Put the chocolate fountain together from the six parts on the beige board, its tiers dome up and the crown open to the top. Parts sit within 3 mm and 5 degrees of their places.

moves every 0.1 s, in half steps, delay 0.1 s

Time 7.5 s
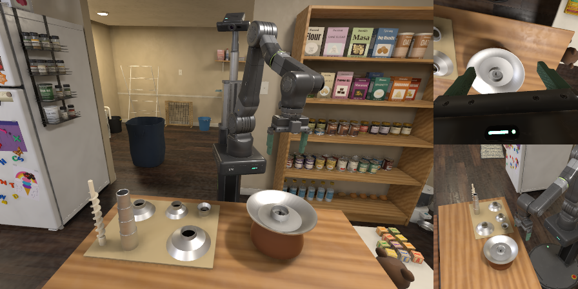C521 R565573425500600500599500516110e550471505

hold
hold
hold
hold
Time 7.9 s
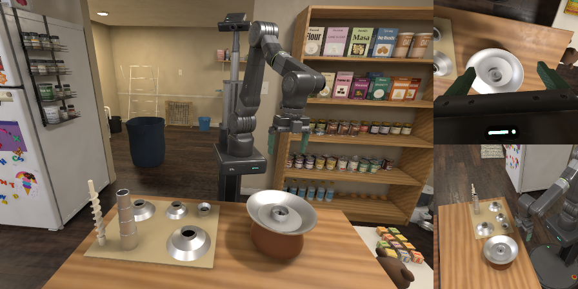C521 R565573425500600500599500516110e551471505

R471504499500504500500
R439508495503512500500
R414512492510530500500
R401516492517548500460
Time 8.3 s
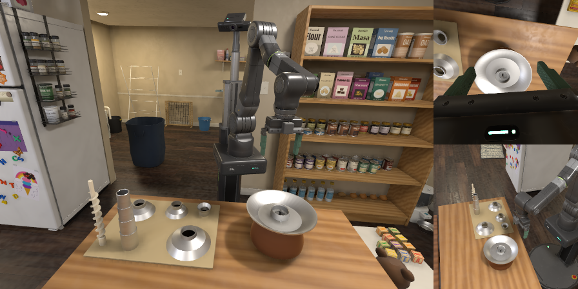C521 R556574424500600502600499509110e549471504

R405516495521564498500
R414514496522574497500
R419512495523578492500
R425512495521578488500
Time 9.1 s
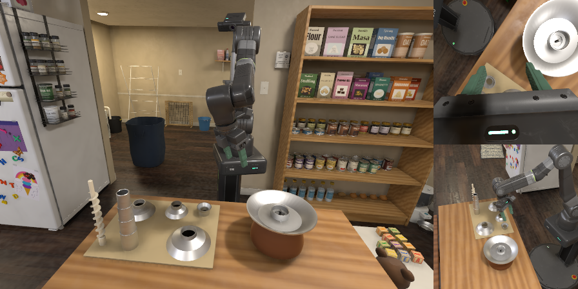C521 R520581420532593519551500414070e532478485

R427510484505578476500
R427508484502578477500
R426508483500578476500
R424508479496578475500
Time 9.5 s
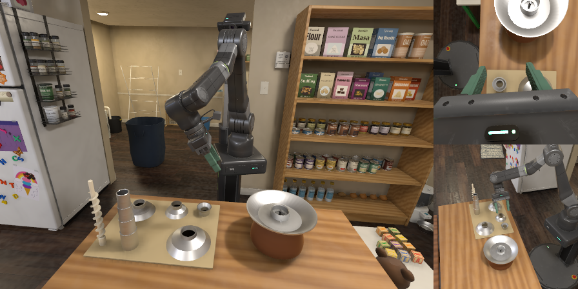C521 R503583416554584496493500400070e518482483

R422508478489578477500
R421508479488578479500
R418508480484578481500
R415508477482578484500
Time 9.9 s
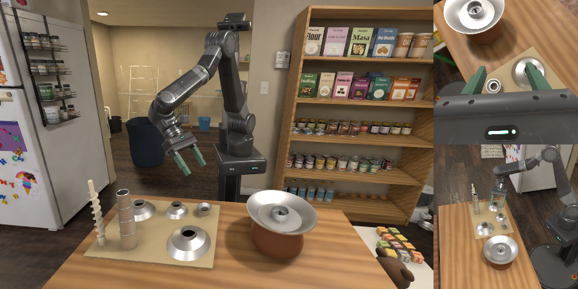C521 R485585411554572457437500422070e506483487

R411506480481578486500
R407508482478576489500
R397510482478572493500
R389512483480564497500
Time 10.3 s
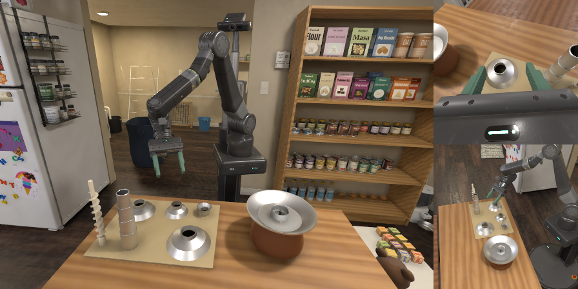C521 R464587406525558422405501470070e499483492

R389514486486544499500
R398514487492524501500
R421512489496510502500
R449508492
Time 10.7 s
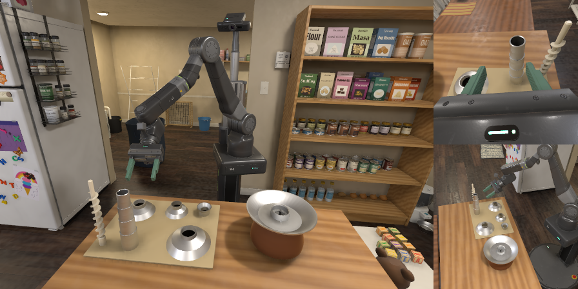C521 R440591403501550413400501499070e490488491

R477502498
hold
hold
hold
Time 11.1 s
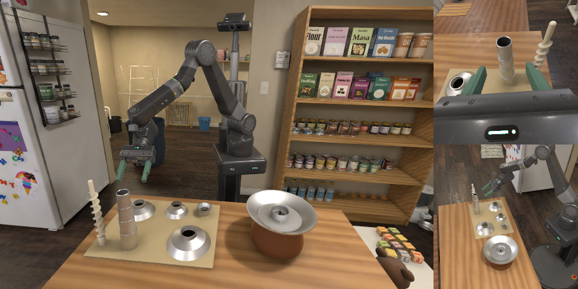C521 R435591402501550413400500499070e486491490

hold
hold
hold
R504496501
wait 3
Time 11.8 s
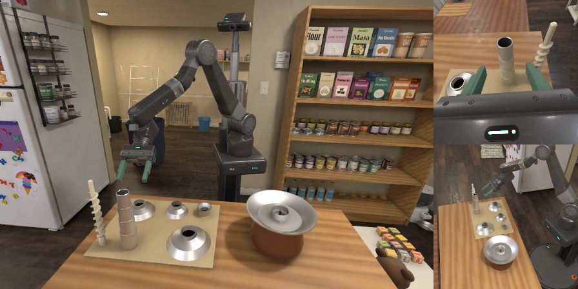C521 R435591402501550413400500499070e486491490

R501506478500502500492
R501514454
R504518441
R502518440
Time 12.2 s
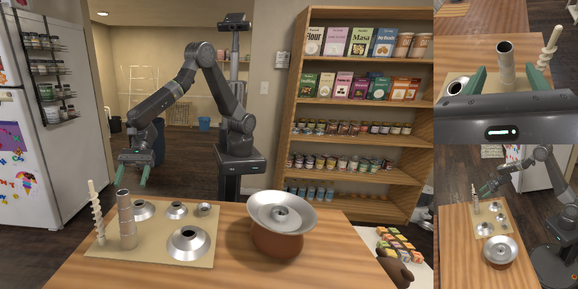C521 R435593395500550413400500500070e485493487

R502514447
R503512455
R502508467
R503504480
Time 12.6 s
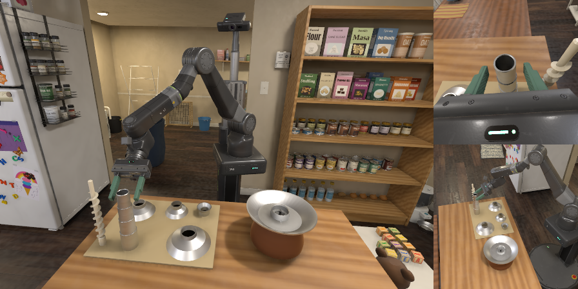C521 R436597384500550413400500500062e484499479

R501500491
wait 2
R500498503500500500460
R500498503500500500460
R500498503499500502460
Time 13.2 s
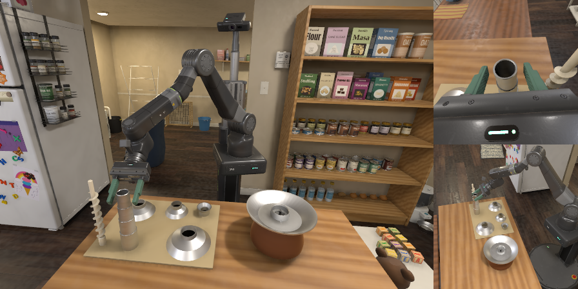C521 R435598381500550413400500500062e484500477

R503498502
hold
R502498501500500500460
R500498503500500500490
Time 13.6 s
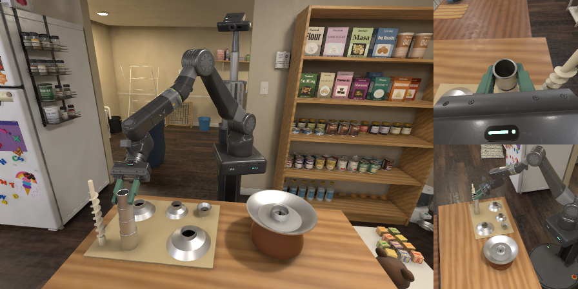C521 R436598381500550413400500500036e484500477

R500498503500500500490
R502498501500500500490
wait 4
R502470504
R502442504
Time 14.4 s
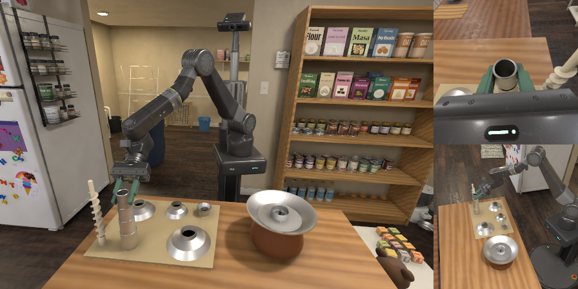C521 R435598381500550413400500500036e484500477

R505414504500498500500
R510402500502492501500
R530406500503484502500
R553422502503480502500
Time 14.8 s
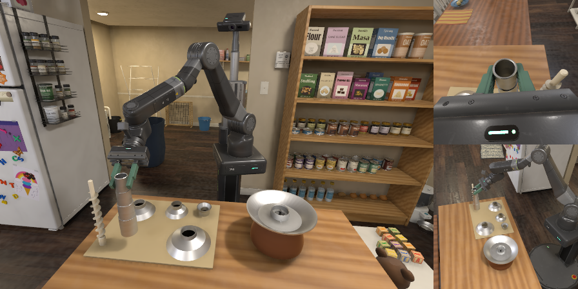C521 R436581382503551414400500497036e490493482

R579446501505476504500
R599468500506470505500
R607480499506470502500
R606484501506470502500
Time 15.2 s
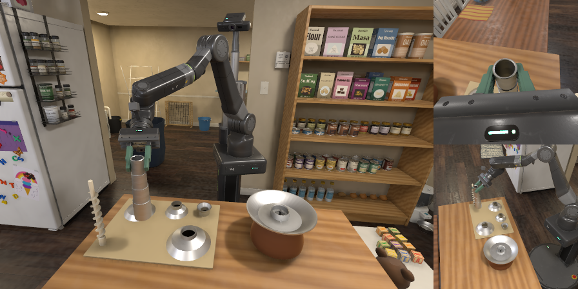C521 R452569381517555418402498479036e499486486

R608484502508470503500
R605484502508470503500
R602484503506470502500
R602486503506472502500
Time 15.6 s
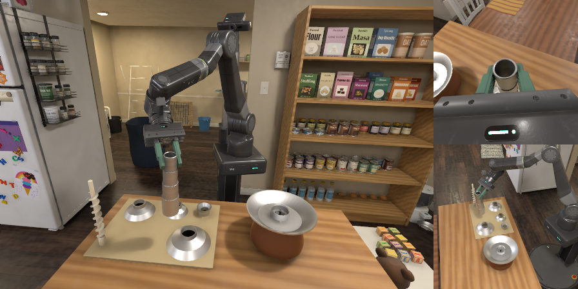C521 R476566381533560427410498457036e508482486

R602486503506472502500
R601486504506474502500
R596486504505478504500
R595486502503484502500
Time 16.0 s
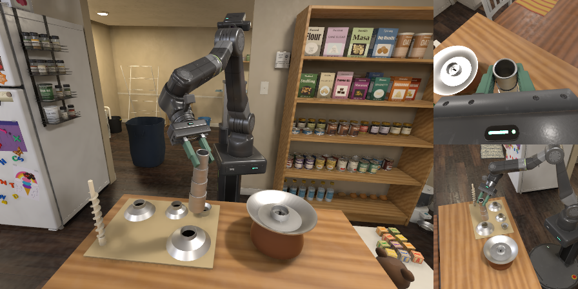C521 R498564381547564439421500439036e516480486

R593488501502490501500
R587490499
R570490499
R550494502
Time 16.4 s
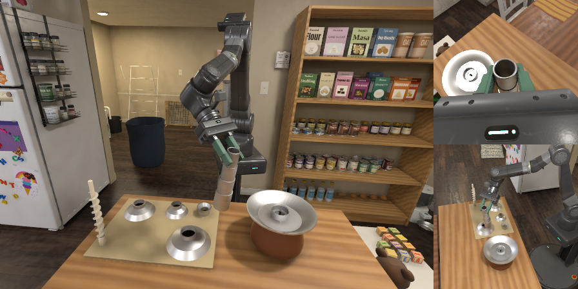C521 R518562380550566444426499433036e524478488

R525496503
R508496503
hold
hold
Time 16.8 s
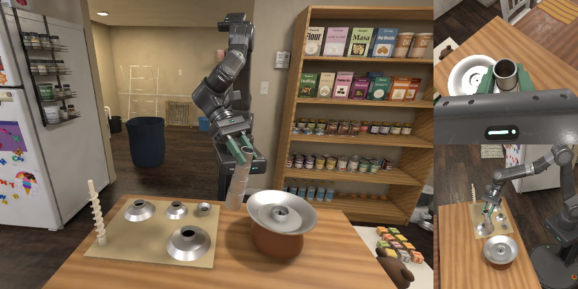C521 R525561380550566444426500433036e527477490

hold
hold
R499498504
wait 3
R529496508
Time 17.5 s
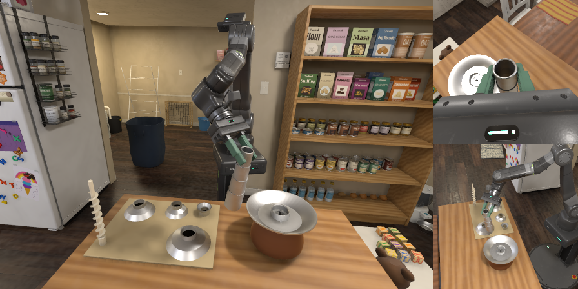C521 R525561381551566444426500433036e527477489

R557496514
R580496519
R592498520
R595498520
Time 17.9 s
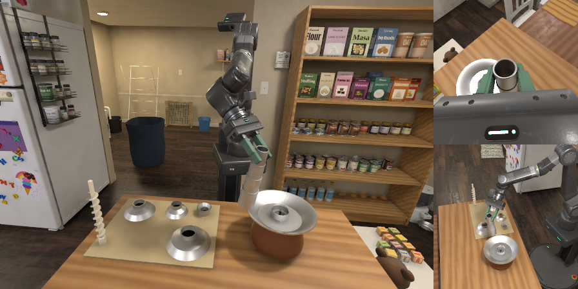C521 R538561383550566444426499433036e531475493

R595498520501498498500
R589500520
R579504518
R555514513
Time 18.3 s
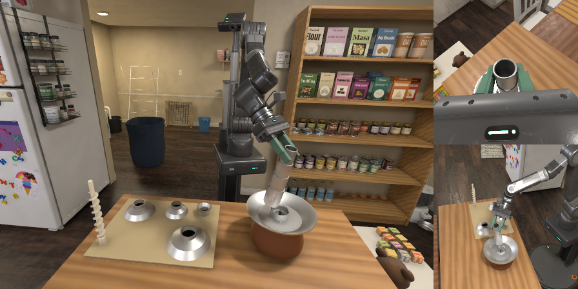C521 R559562387551565444426500432036e538473498

R527526507
R509528504
R502522501
R503512500
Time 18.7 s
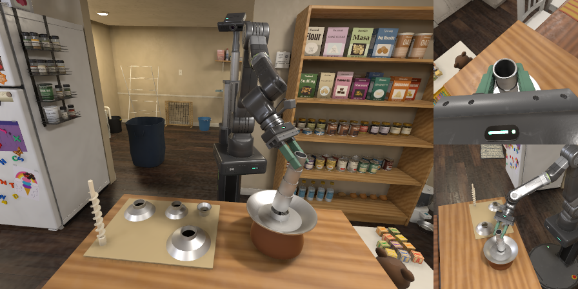C521 R564568388551565444426500432036e541473496

R505506496
R506502495
R506502495
R500504503497500498500
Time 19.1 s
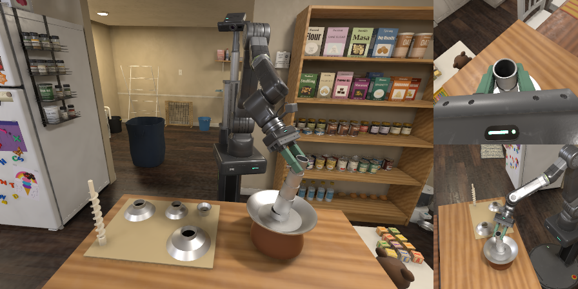C521 R565569386551566445426500432036e541474494

R495506511493500492500
R483504520488500489500
R477502528486500485500
R476502530486500485500
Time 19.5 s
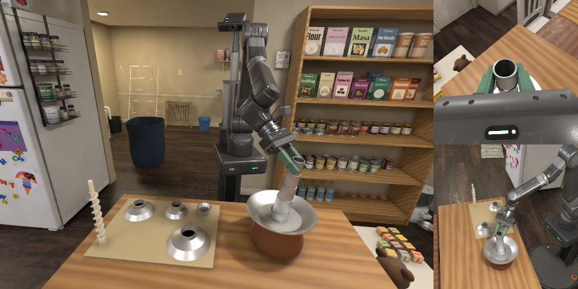C521 R563571389555559440426500432036e540474494

R480504525487500488500
R488506516
R495506506498500499500
hold
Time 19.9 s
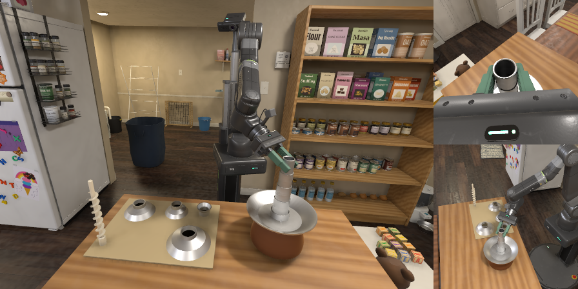C521 R560572393559550436426500433036e535474494

hold
hold
R500498503500500500527
hold
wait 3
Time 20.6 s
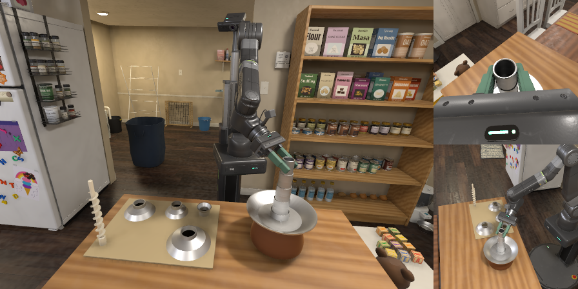C521 R560573392559550436426500433037e535474494

hold
hold
hold
R483498523
R463496544
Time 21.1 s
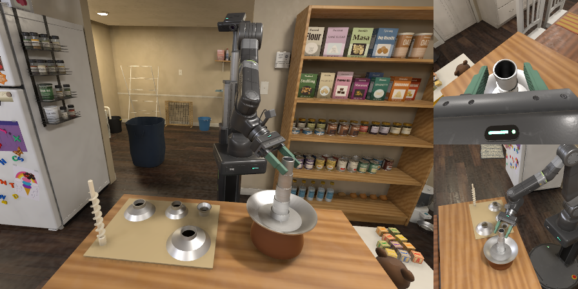C521 R560573393559550436426500433063e535474494

R442494562
R431492571500502500484
R425492572500506500500
R422490569500510500500
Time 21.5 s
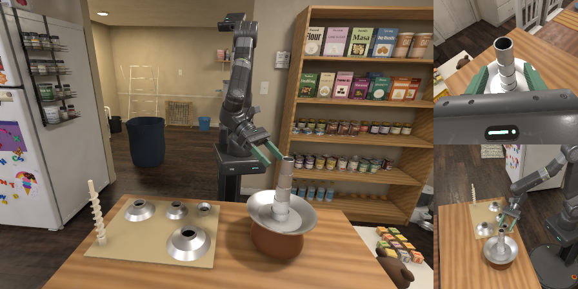C521 R548572405558550435426500433063e532471503

R418486564502514501500
R414484561502516501500
R411480554500518500500
R407478546500520500500
